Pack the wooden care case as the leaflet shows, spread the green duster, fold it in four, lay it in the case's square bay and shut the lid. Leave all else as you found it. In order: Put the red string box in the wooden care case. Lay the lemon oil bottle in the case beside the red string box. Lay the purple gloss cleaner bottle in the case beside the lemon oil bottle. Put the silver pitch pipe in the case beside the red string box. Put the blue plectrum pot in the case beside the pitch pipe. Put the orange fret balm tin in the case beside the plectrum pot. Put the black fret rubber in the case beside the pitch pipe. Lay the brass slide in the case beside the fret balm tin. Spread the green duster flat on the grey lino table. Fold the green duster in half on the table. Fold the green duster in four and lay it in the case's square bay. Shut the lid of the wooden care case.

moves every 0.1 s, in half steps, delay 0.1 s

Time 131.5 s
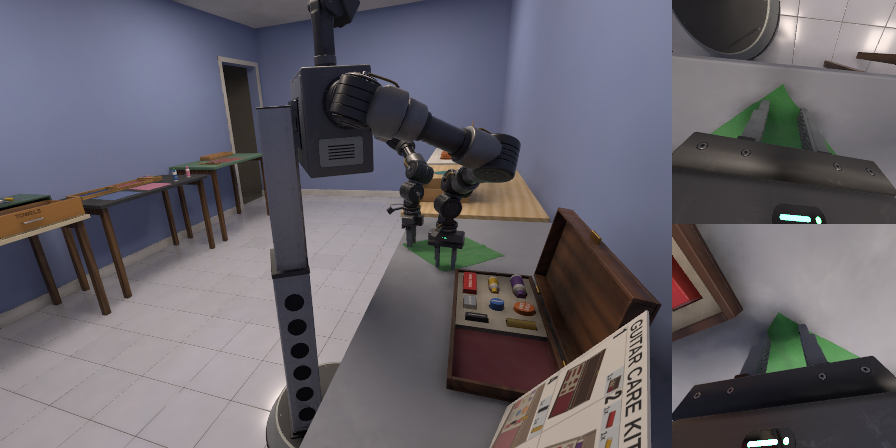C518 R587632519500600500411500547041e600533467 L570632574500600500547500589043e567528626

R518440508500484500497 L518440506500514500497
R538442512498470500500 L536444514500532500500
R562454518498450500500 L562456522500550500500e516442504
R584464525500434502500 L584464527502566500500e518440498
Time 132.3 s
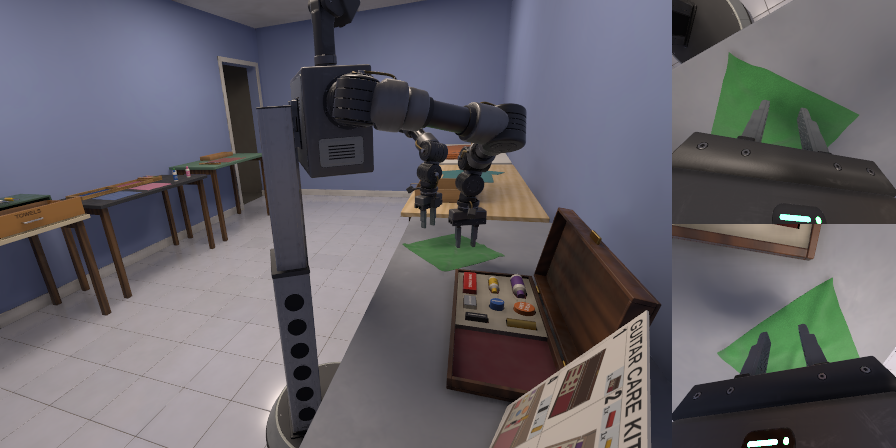C518 R610616525500600500401500487040e605514475 L592616582500600500589500545040e572509626

R532490512500472500500 L530490512500526500500
L514494504
hold
hold
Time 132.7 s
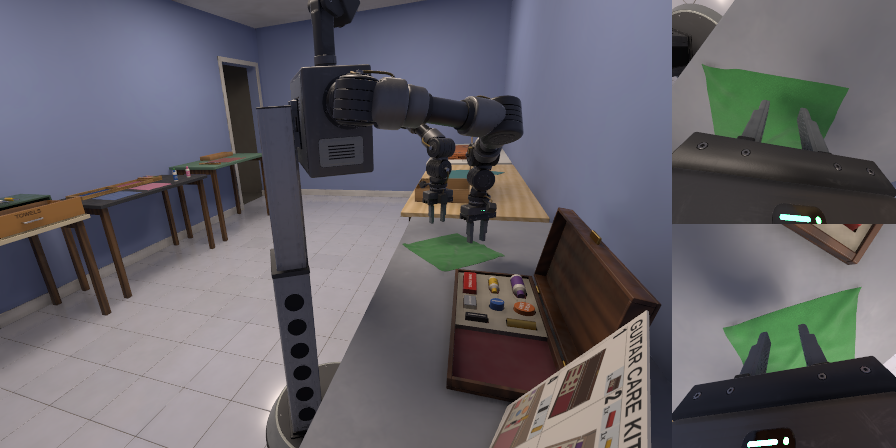C518 R615614527499600499405499470040e605512477 L598614584500600500595500530040e573507625

hold
hold
R500502500 L498502502
R500512500500498500500 L496512502
R498524502500496500500 L490526502500498500500
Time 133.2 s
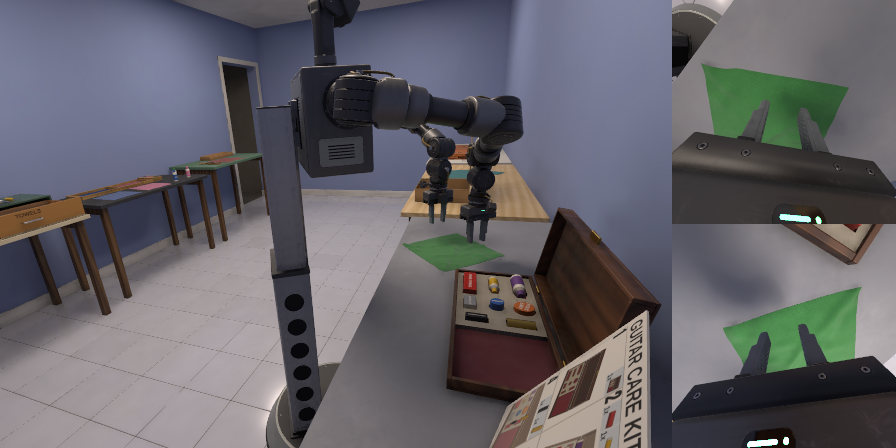C518 R615614527500600499405500470040e605513477 L597614584500600500595500530040e573508626

R496544506500494500500 L484546502500494500500
R496560508500492498500 L480560504500492500500
R496566506 L480566504500492500500
R496562504502496500500e484538520 L486562502e496542488
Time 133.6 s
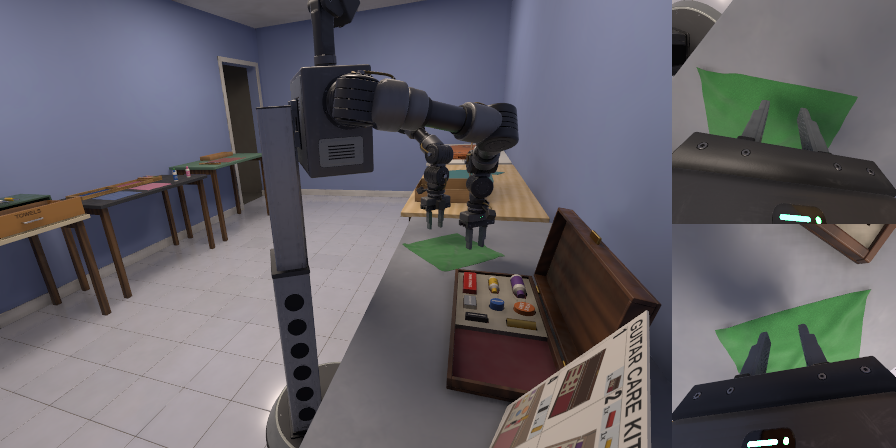C518 R615624528500600499406500466040e602520481 L594624584500600500594500534040e571516625

R498552500502498500500 L492552500
R500538500 L498538500
R500524500 L500526500
R500514500 L500516500
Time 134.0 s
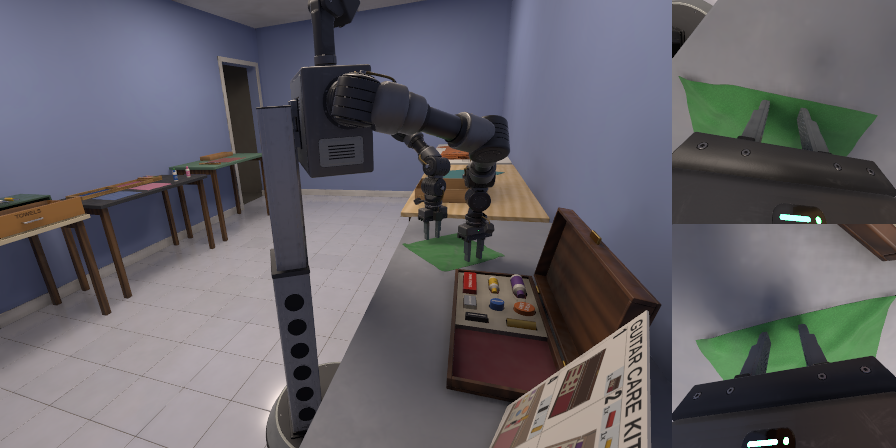C518 R615633529500600500406500465040e600525483 L593633584500600500594500535040e571522623

R500508500 L500508500
R500504500500500500490 L500506500500498500490
hold
R502504502500500500490 L502506500500500500490e496510502
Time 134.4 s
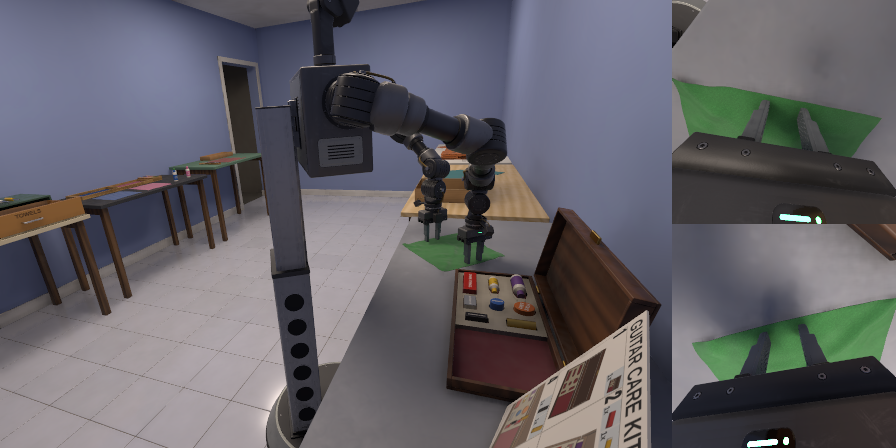C518 R614634529500600500407500464033e599526484 L593634584500600500593500536038e571522623

R504504502500500500490 L504506502500500500490
R506504502500500500490 L504506502500500500490
R504504500500500500490 L504506504500500500490
R504504500500500500490 L504506502500500500490
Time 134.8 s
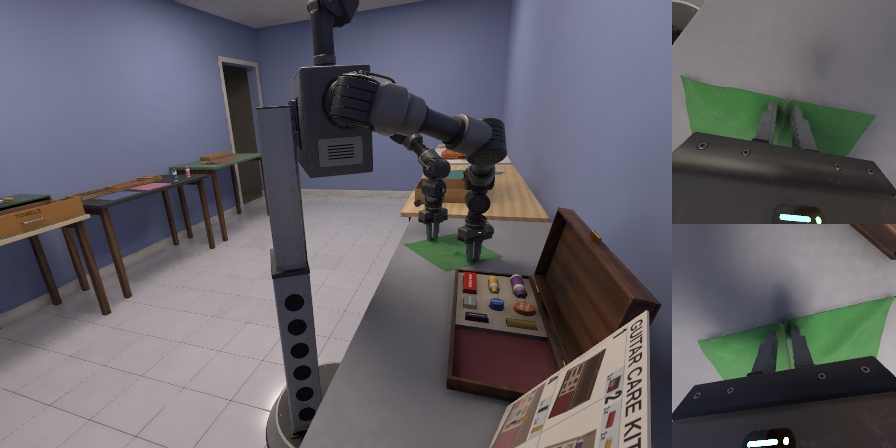C518 R615634529500600500407500464013e599526484 L594634584500600500593500536014e570523623

R504504502500500500495 L504506502500500500494
R506504502500500500495 L504506502500500500495
L504506504
R504504502
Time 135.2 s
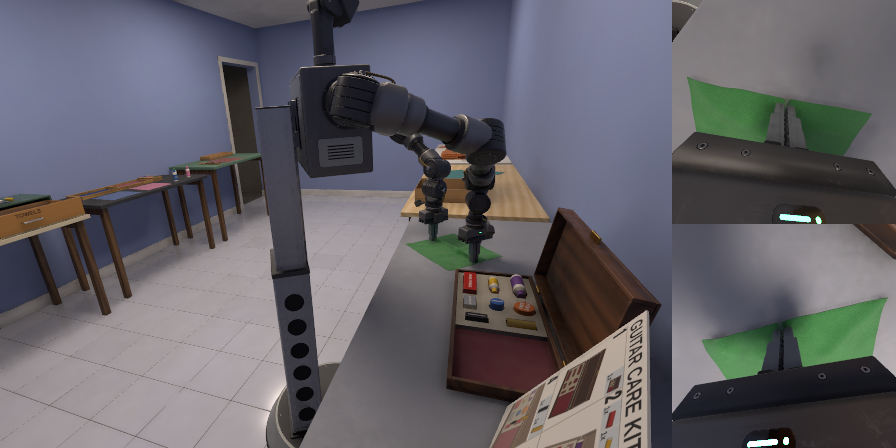C518 R616634529501600500407500464003e599526484 L594634585500600500593500536003e570523623

hold
L504506502
hold
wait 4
R500494498500502500500 L506496500500502500500
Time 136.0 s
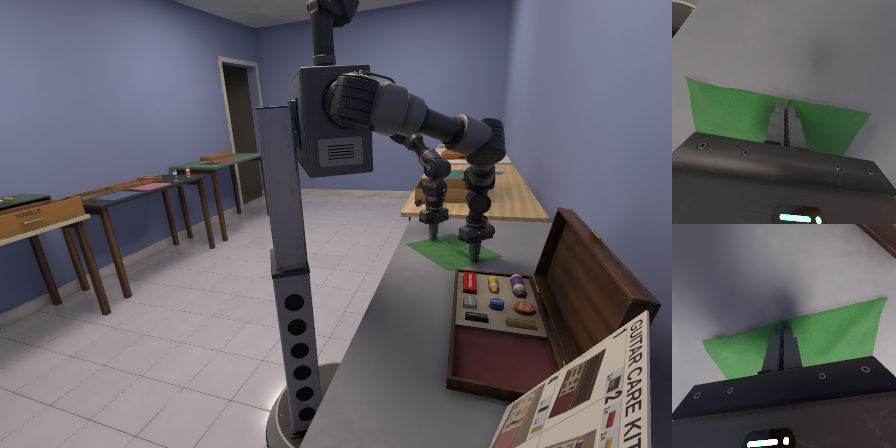C518 R616634529501600500407500464003e599526485 L594634585500600500593500536003e570523623

R498482498500506500500 L510484496500506500500
R496462494502510500500 L520462490502510498500
R490446490502514500500 L524444486502514498500
R486434488502516498500 L528432482502516498500
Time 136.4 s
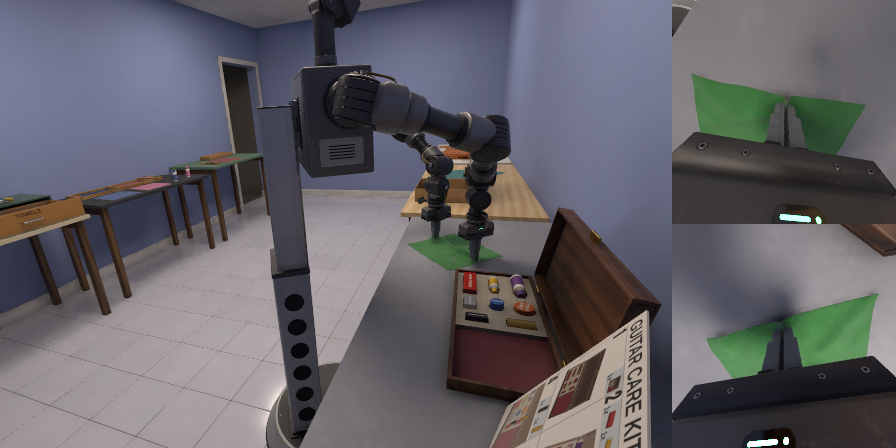C518 R615628528501600501405501470003e602522480 L598628583501600501595499530003e572518622

R484430488502518498500 L528430482504518498500
R486430488504520498500 L534428480504520498500
R484434486504522498500e516460462 L538434478504522498500
R480440482504528498500e514462462 L550440472504530496500
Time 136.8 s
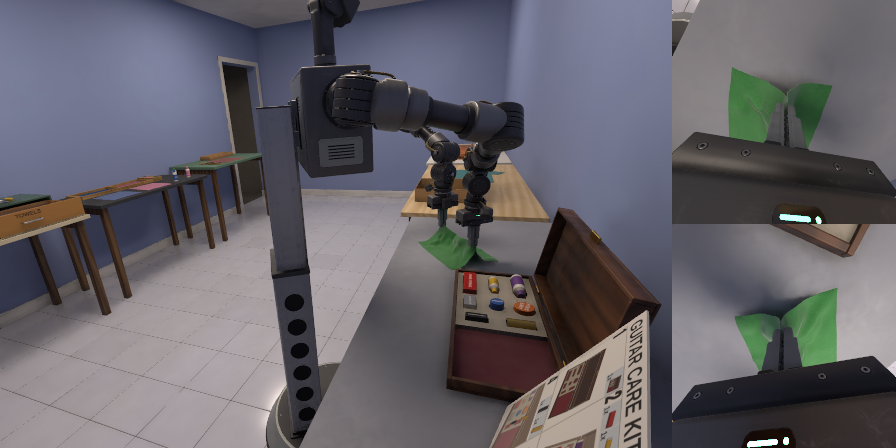C518 R612614526503600503402503483003e605514472 L604614579503600502598497517003e576508619

R474448478504536496500 L560448466504536496500
R468456474504542496500 L570454457504542494500e524458438
R466456472504544494500 L576456453506544494500
R466460470504546494500 L578458453506546492500
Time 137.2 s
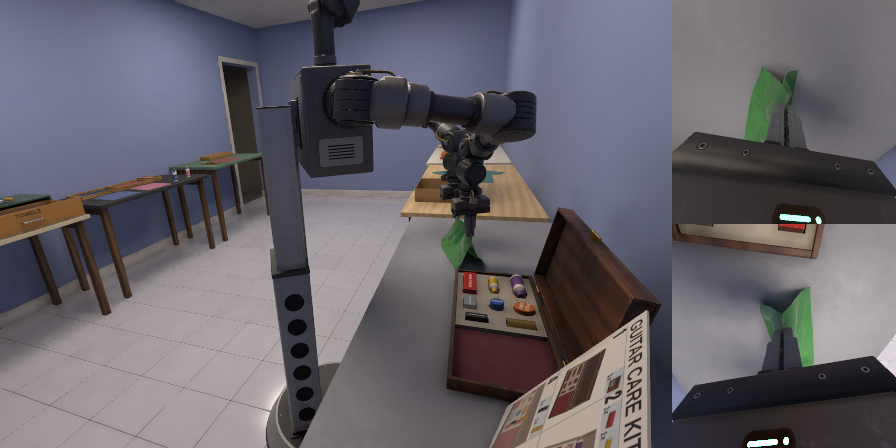C518 R606605521507600504401507509003e607509464 L617605572507600504599493490003e580500607

R466462472504546494500 L578460455504546492500
R466470476502544494500e504474494 L574466459502544494500
R468480482500540496500e504466510 L562480466502538496500
R470504492498530502500e500488520 L538504480500528500500
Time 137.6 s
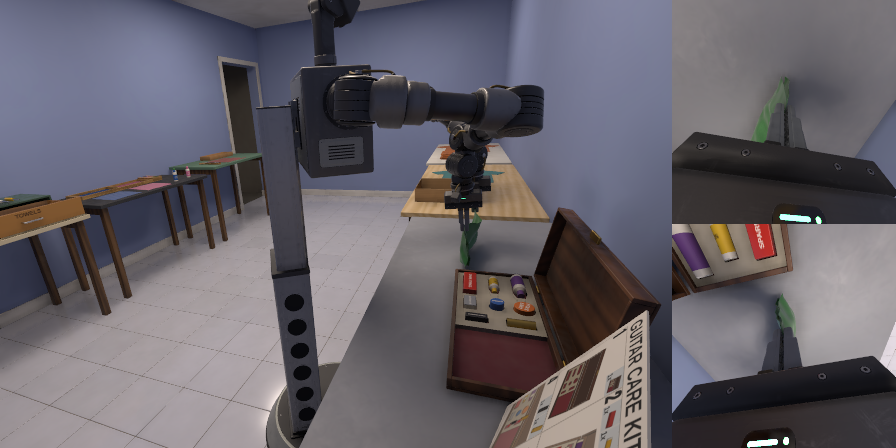C518 R600599516513599504408511538003e608505462 L631598564512599504592491462003e582497594

R468528504498518508500e496520520 L512530498498518504500
R462546518498508512500e492538530 L482548518498508510500e496542510
R456552532498502512500 L462552532498502512500e492544534
R446552542498500510500 L448552542498500510500e488532552
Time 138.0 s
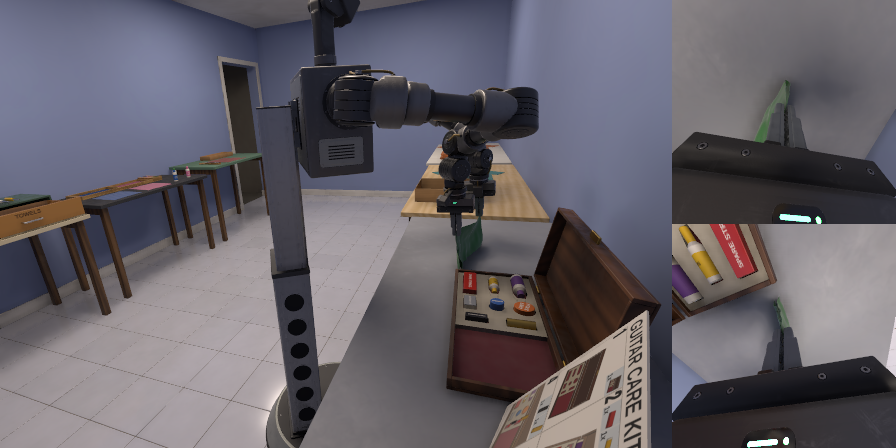C518 R593606519507600501411505545003e607510467 L630606565506600502589495454003e582503594

R442552546498500508500 L444550546498500508500
R442552544498500506500 L442554544498500506500
R446558540 L444558542498500504500
R448562538500500504500 L448562538498500504500
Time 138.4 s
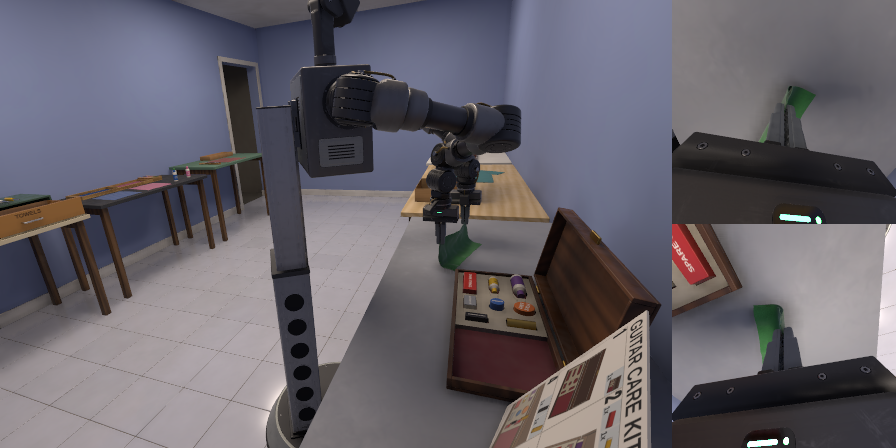C518 R582616528502600500411502545003e603520478 L619616574502600500589498454003e580509605

R450562538 L450562538
R454556538500500502500 L454556536e480544542
R458546534500500502500 L458546534500500502500e478542540
R462538528e472540528 L462538528e478540538
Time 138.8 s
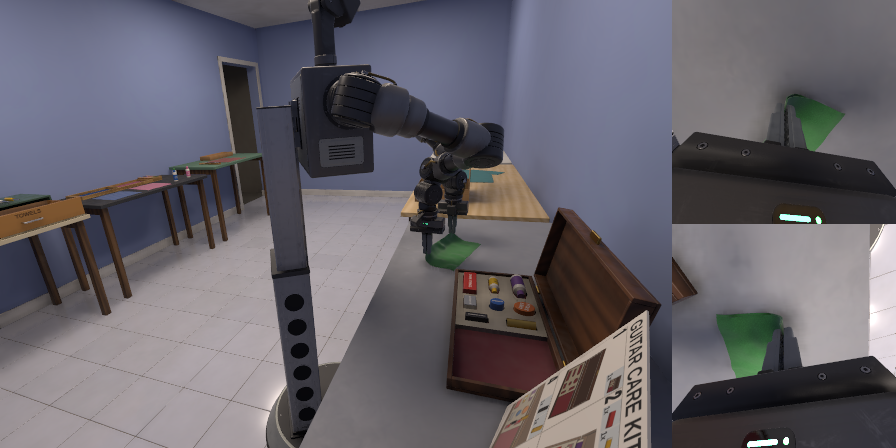C518 R573628535500600500411500545003e597530487 L610627581500600500589499454003e576517613

R468528522 L470528524e478534534
R478518516 L480518516
R486510510500500500522 L486512510500500500522
R490506508 L488506506
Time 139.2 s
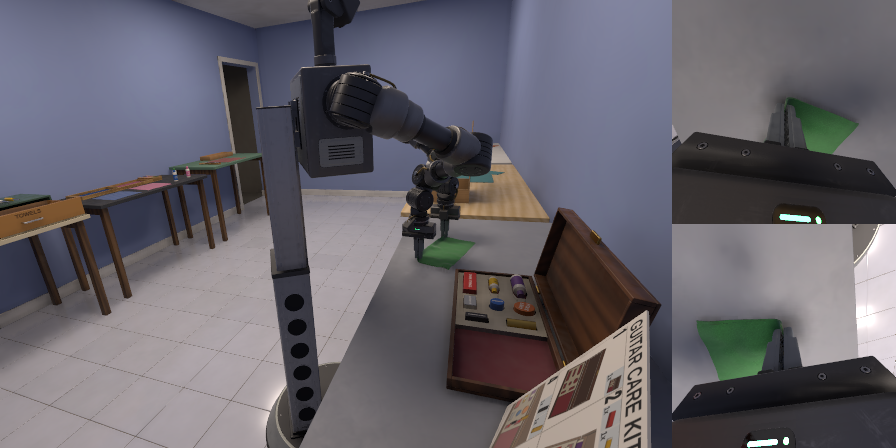C518 R568632539500600500411500545003e593535491 L605632585500600500589500454007e573522618

R492502506 L490502506
R492500506 L492500506
R490500506 L492500508
R486500510 L486500510
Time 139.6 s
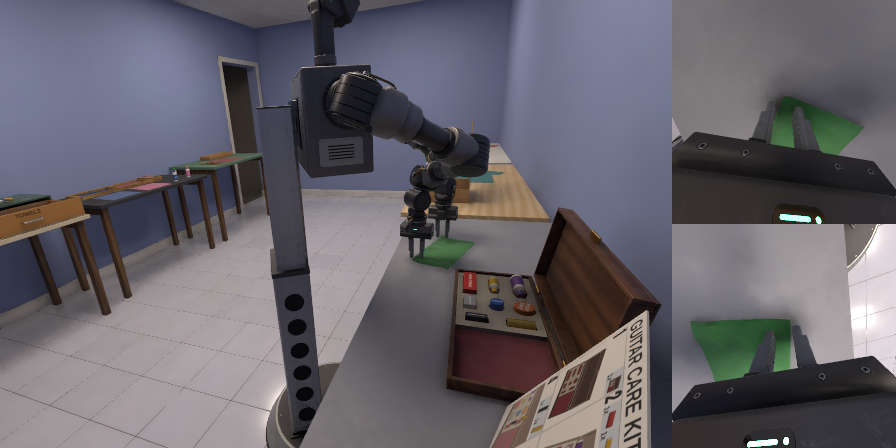C518 R566632540500600500411500546025e592535492 L604632586500600500589500454025e572522620

R480498516 L480498514
R476496520 L476496518
R476492518 L476492520
R484484512 L484484512
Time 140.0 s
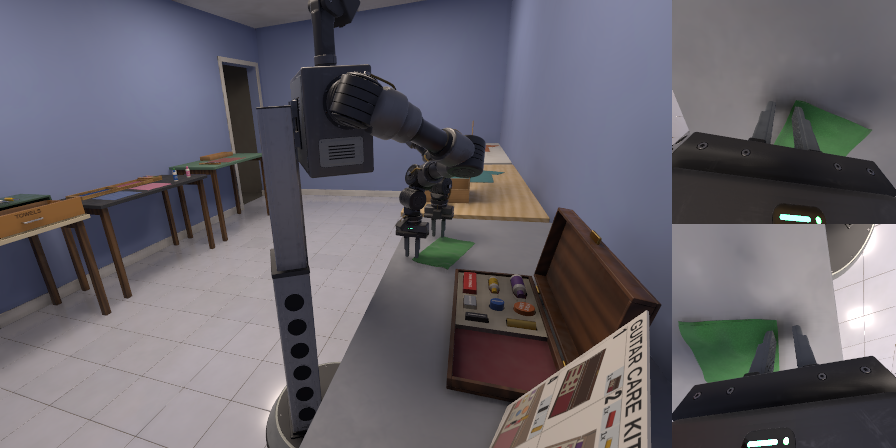C518 R563631543500600500411500546025e590536496 L599632590500600500589500454025e570521625

R494472504 L494472504
R508456496502496500500 L496454494500494500500
R524444488502488500510 L492442490500488500510
R550444474504474498500 L482444478496474502500
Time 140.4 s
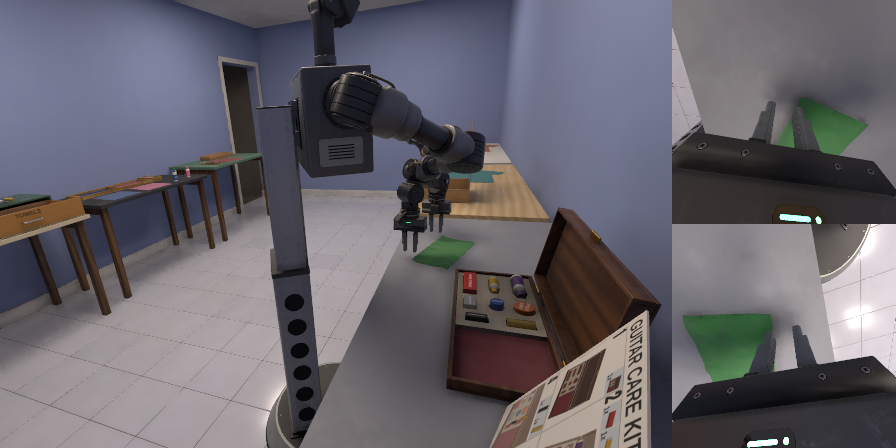C518 R563624543500600500409500543025e593531495 L598624590500600500591500458029e570516629

R576454463504458498500 L472456466494460502500
R602466451506444498500e551440418 L460466456492444504500e494496512
R614474449508436500529e545442412 L456474448492436502529e494504510
R614480459508430500500e537446422 L460480444492430502500e492512506
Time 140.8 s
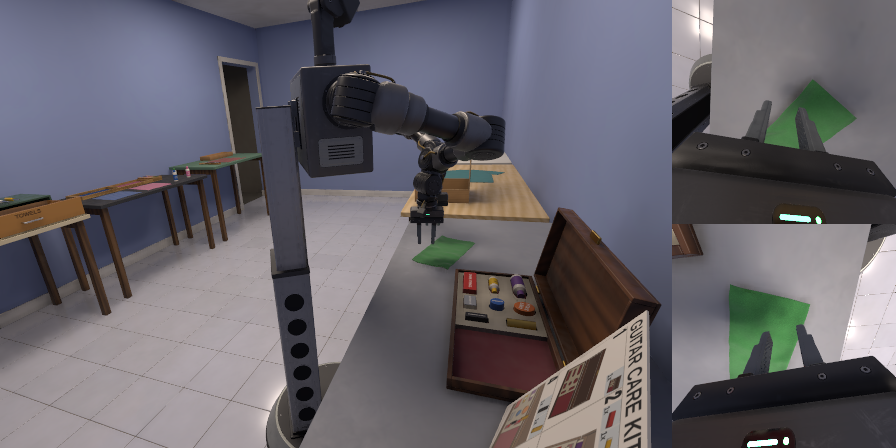C518 R581616535501600504400500510049e602520481 L591616582500600495600499490049e568514631

R602486481508426502500e524456448 L464488446490426500500e492522504
R588492511508420502500e512462486 L474492452490420498500
R580496535508416502500e502470520 L478496456490416498500
R570498549508416504500e492476544 L484498456492418498500
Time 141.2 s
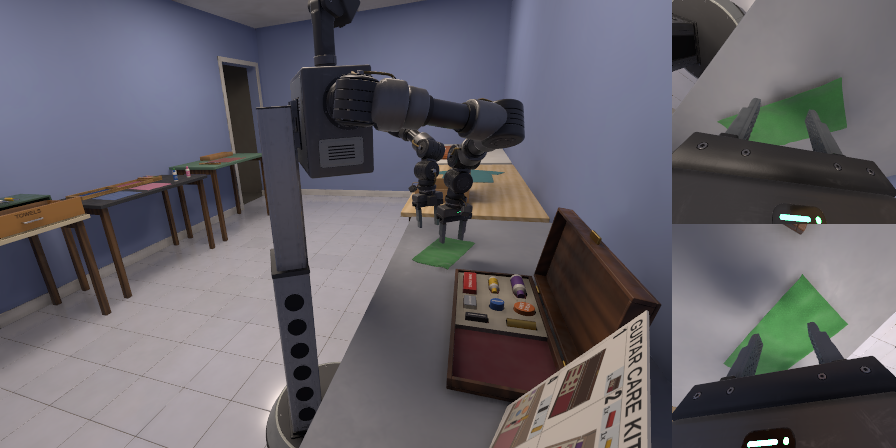C518 R599614535495599509409499458064e605513477 L585614572505599490591500542064e567519632

R564498548508422504500e488478558 L488500458494422496500
R550498538506438502500e486484554 L490502464496438496500
R534498524504458500500 L492500476496456498500
R516498514502478500500 L496498488498478498500
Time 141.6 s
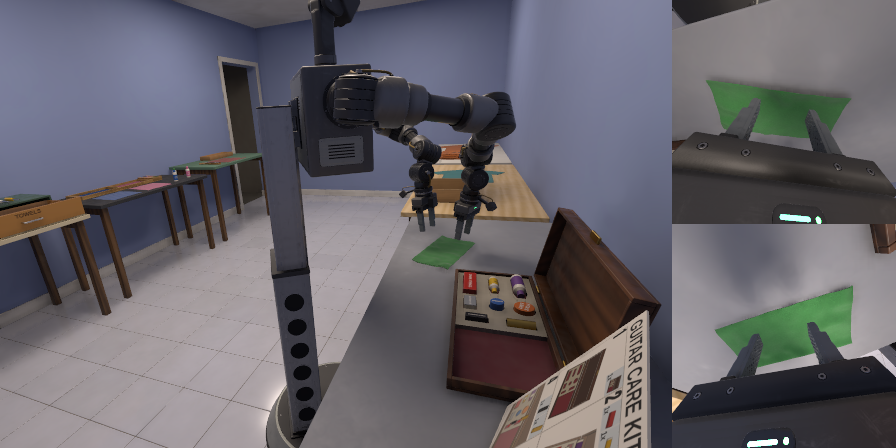C518 R610614542489599509435500424064e602510487 L583614565511599491565500576064e568523628

hold
L500500500500500500500
R500502498500500500500 L500500500
hold
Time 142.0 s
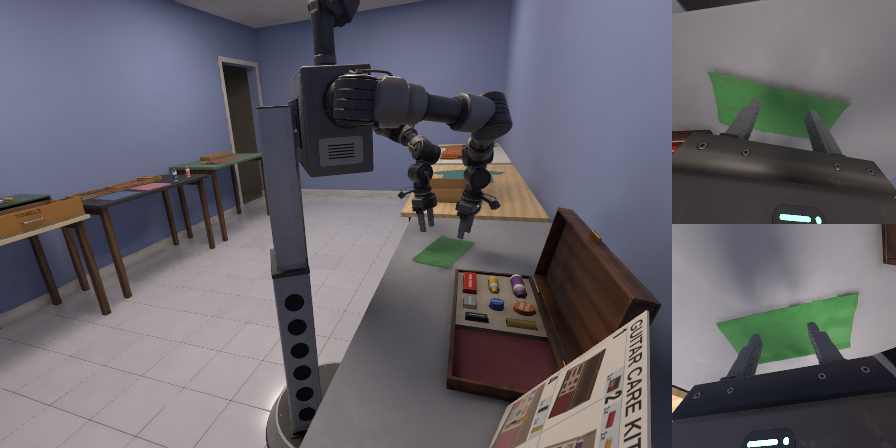C518 R611614543489599509438500422064e602510488 L583614565512599491562500578064e568523628

hold
R494510502 L504512496
R490524506 L508526494
R486546510 L512546488
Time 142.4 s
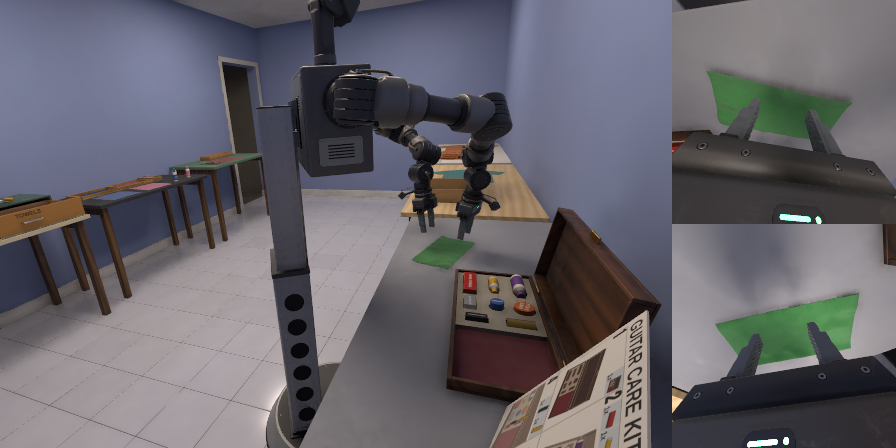C518 R610616543488599509438500422064e601511489 L584616564512599491563500578064e568525627

R486558512 L518558486
R484564510 L516564486
R490560508 L512560492
R496550504 L504550496
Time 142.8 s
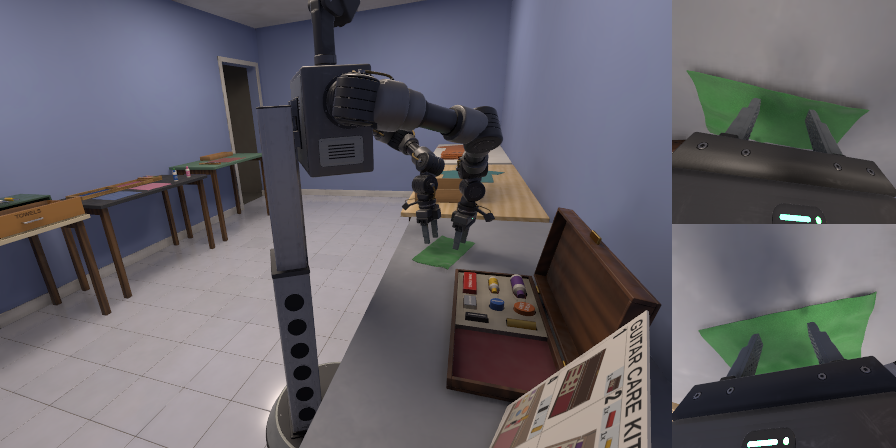C518 R607628545488599509438500422064e597521493 L587628562511599491563500578064e566533622

R498540502e484540508 L500538498
R498526500e490530504 L498526500
R500516498e494520500 L500516500
R500506498
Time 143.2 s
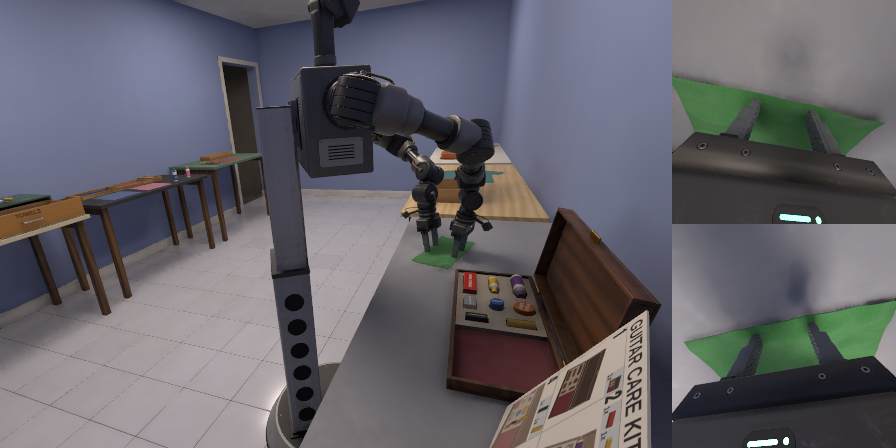C518 R607633546488599509438500422064e595526494 L587634562512599490563500578064e565536621

R500506498500500500490 L500504500500500500490
R502508500
R502508500500500500490 L502504502500498500490
R502506500 L502504504500498500490
